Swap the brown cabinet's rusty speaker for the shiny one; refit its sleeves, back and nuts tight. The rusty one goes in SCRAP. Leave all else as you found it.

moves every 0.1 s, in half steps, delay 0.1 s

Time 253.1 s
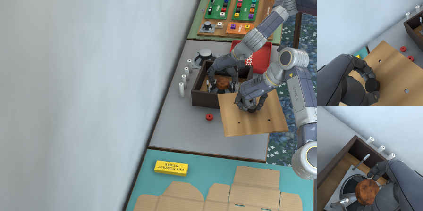C543 R537812612500600500405500532063t515508625i524586626m506586625r490540566l478539560e607763669 L554777538500600500599500483025t515473624i523434625m507434625r489457556l478458551e584761464

Ri500496500m500495500
Rt500504500i500495500m500495500
Rt500504500i500495500m500495500
Rt500504500i500495500m500495500
Rt500499500i500495500m501500500
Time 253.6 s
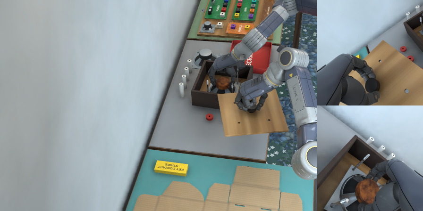C543 R537812612500600500405500532050t515514625i524579626m506579625r490540566l478539560e607763669 L554777538500600500599500483025t515473624i523434625m507434625r489457556l478458551e584761464

Rt500504499i500498499m500498499
Rt501513498i500495499m500494498r500500497l501500498
Rt501521497i499492499m499491498
Rt501520497i499491499m500491498r500500497l501500497
R502490502t501521497i499489499m500489498r500500497
R502480502r500500497l501500497
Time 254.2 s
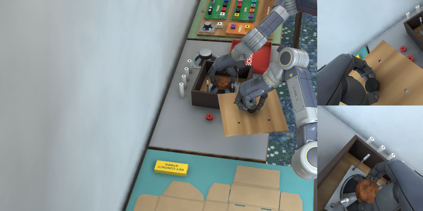C543 R537812612500600500405500532047t515516624i524578625m506578625r490540563l479539557e607763669 L554777538500600500599500483025t515473624i523434625m507434625r489457556l478458551e584761464

R502468500500500500500r500500497
R502460500t501521496r500500497l500500498
R502452500r500501497l500500498
R502450500
R502450500r500501498l500501498e492472501
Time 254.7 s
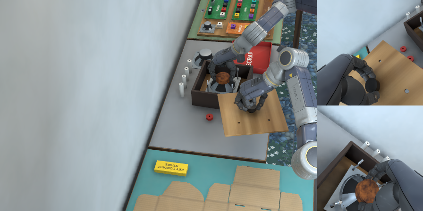C543 R537804612500600500405500532047t515515625i524577626m506578625r490540559l479539554e606760669 L554777538500600500599500483025t515473624i523434625m507434625r489457556l478458551e584761464

R502450500e492470501
R502450500e492474499
R502452500r499501499l500501499e494480499
R502460500e494482497
R502472500e496486499
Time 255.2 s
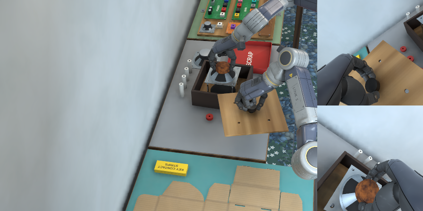C543 R537791612500600500405500532047t515515625i524577626m506578625r490541557l479541552e604753670 L554777538500600500599500483025t515473624i523434625m507434625r489457556l478458551e584761464

R502484500t502521496r500502499l500501500e498494500
Re498498498
hold
hold
R510496511
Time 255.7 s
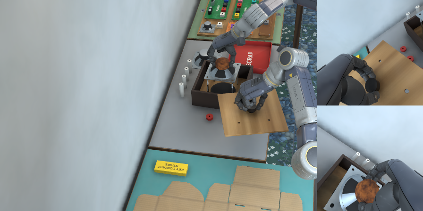C543 R537787612500600500405500532047t516515625i524577626m506578625r490543556l478542551e604751669 L554777539500600500599500483025t515473624i523434625m507434625r489457556l478458551e584761464

R517496524
R530496542e539502535
R543494561500498500500e557500545
R551494578e576504552
R557492587e590512550
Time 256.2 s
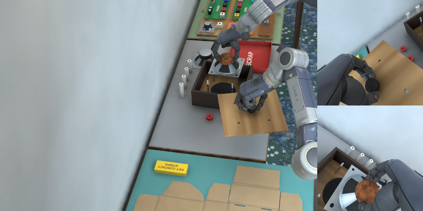C543 R543787621500600500405500531047t516515625i524577626m506578625r490543556l478542551e612752677 L554777538500600500599500483025t515473624i523434625m507434625r489457556l478458551e584761464

R561494588502498500500e602512548
R561494588e604514538 Li499511497
R559496589e609516529
R557500587502500500500e608516519
R554520579502498500500e604524508
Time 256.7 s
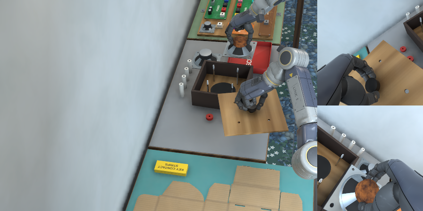C543 R559786646500600501405499530047t516515625i524577626m506578625r490543556l478542551e641755688 L554777539500600500599500483024t515473624i524434625m507434625r489457556l478458551e584761464

R546538568e594532497
R532554544e567538489
R517562524e540538486
R507550509e521530489
R504530501e509518493
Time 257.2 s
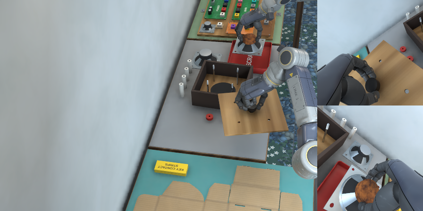C543 R569799662500600502404499529047t516515625i524577626m506578625r490543556l478542551e664765687 L554777539500600500599500483024t515473624i524434625m507434625r489457556l478458551e584761464

R504512497e502506498
hold
hold
hold
R504502497
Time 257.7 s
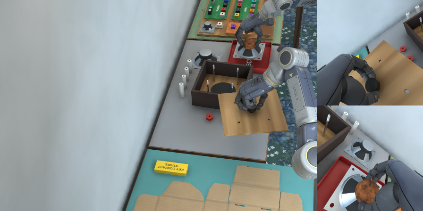C543 R569803662500600502404499530047t516515625i524577626m506578625r490543556l478542551e665767686 L554777539500600500599500483024t515473624i524434625m507434625r489457556l478458551e584761464

R504510497498498500500
R504522497
R504530499
R504528497 Lt503478493
R504520497
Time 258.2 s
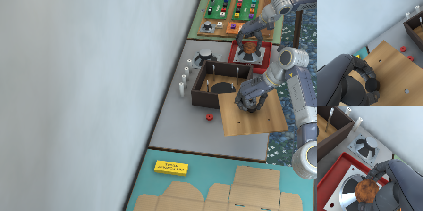C543 R570809662500600501404500529047t516515625i524577626m506578625r490543556l478542551e667770685 L554777539500600500599500483024t515473624i524434625m507434625r489457556l478458551e584761464

R502514500
R502510500
hold
hold
Rt500521496
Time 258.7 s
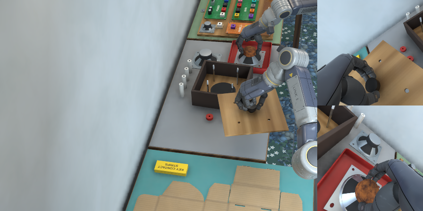C543 R570813662500600501404500529047t516515625i524577626m506578625r490543556l478542551e668773683 L554777539500600500599500483024t516473624i524434625m507434625r489457556l478458551e584761464

hold
R502498500t500516497i499492498m500492498
Rt500505500i500497500m500497500
R502496498t501499500i500501500m500501500
R502494498t501498500i500502500m500502500
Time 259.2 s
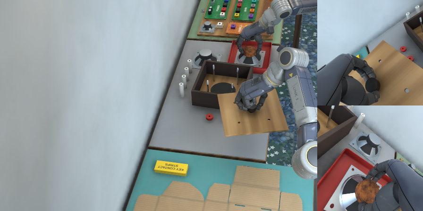C543 R570813662500600501404500529049t515514625i524577626m506578626r490543556l478542551e668773683 L554777539500600500599500483024t516473624i524434625m507434625r489457556l478458551e584761464

R502492498t501498500i500504500m500503500
R502486500t500497500i500505500m500504500
R500478500t499494500i500508500m500507500r500498504l501498503e491482509
R492460499i499505500l500499503e480472515
R478448499r500498507l500498505e464470517
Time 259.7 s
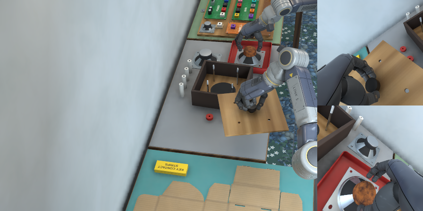C543 R570809662500600501404500529062t515508625i524585626m506585626r490542558l478541553e667771684 L554777539500600500599500483024t516473624i524434625m507434625r489457556l478458551e584761464

R448464501t500499500r500500504l500499503e435476515
R416484506500502500500r500500504e413482510
R402496506l501500502e403486501
R402498504498502500500r500500502e406488493
R404498503r500500502e409490486
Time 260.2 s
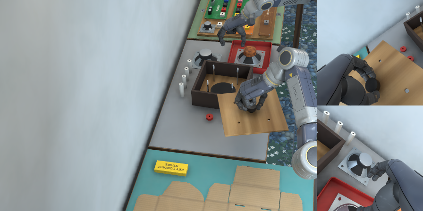C543 R550803663501600500404501530065t515506625i523586626m506587626r490541564l478539557e649765687 L554777539500600500599500483024t516473624i524434625m507434625r489457556l478458551e584761464

R406498505500502502500l500500502e413486482
R416498506r500499501e425486480
R430498504e441490480
R452500503500502502500
R472498502
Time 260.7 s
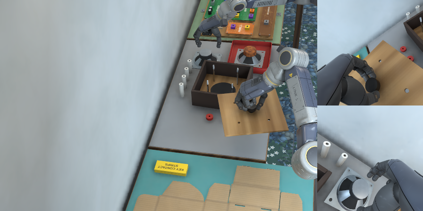C543 R526802664501600500405501531065t515507625i523586626m506587626r490540566l478539560e627761683 L554777539500600500599500483024t516473624i524434625m507434625r489457556l478458551e584761464

R490498501
hold
hold
hold
hold
R502506500
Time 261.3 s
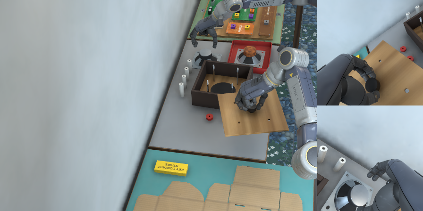C543 R524802665500600500405500531065t515507625i523586626m506587626r490540566l478539560e623761681 L554777539500600500599500483024t516473624i524434625m507434625r489457556l478458551e584761464

R502514500
R502524502
R502534502502500502500
R502536502
R502532502
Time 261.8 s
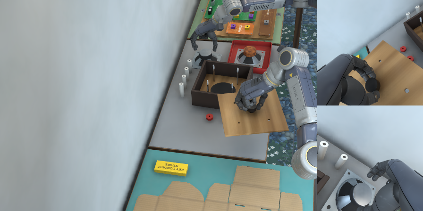C543 R524808665500600500405500531065t515507625i523586626m506587626r490540566l478539560e624764681 L554777539500600500599500483024t516473624i524434625m507434625r489457556l478458551e584761464

R502524500e500506498
R502516500
R502506500
hold
hold
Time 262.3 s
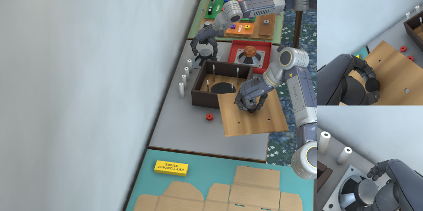C543 R524814665499600501405499531065t515507625i523586626m506587626r490540566l478539560e625766680 L554777539500600500599500483024t516473624i524434625m507434625r489457556l478458551e584761464

Rt500503500i500497500m500496500
Rt500504500i500496500m500495500
Rt500504500m500495500
Rt500504500i500496500m500495500 Li497512496
Rt500504500i500496500m500494500
Rt500504500i500495500m500494500
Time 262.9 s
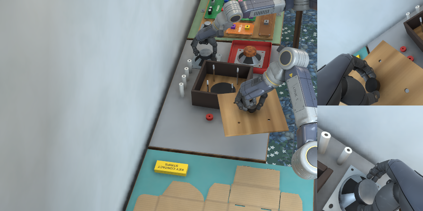C543 R524814665499600501405499531055t515511625i523582626m506581626r490540566l478539560e625766680 L554777539500600500599500483024t516473624i524434625m507434625r489457556l478458551e584761464

Rt500499500i500495500m500494500
Ri500495500m500499500
Rt500501500i500499500m500498499
Rt500511499i500498499m500496498r500500499l501500499
Rt501519498i500494499m500492498r500500497l501500497
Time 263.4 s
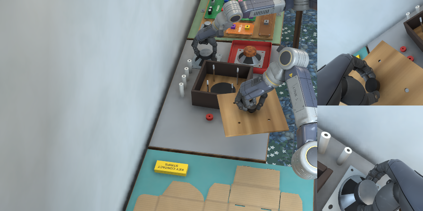C543 R524814665499600501405499531051t515510625i523576626m506576626r490540566l478539560e625766680 L554777539500600500599500483025t516473624i523434625m507434625r489457556l478458551e584761464

Rt501522496i499491498m500490497
Rt501521497r500500497l500500497
R502490500t501522496i499489498m499488497r500500497
R502480500r500500497l500500498
R502464498r500500497l501501498
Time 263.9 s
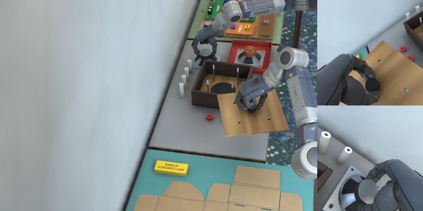C543 R524814665500600501405500531047t515514624i524576625m506576625r490540562l479540556e625766680 L554777539500600500599500483025t516473624i523434625m507434625r489457556l478458551e584761464

R504448497
R502428498r500501497l500501498
R502418498e487456506
R505416489e487450506
R507422479r499501499l500501498
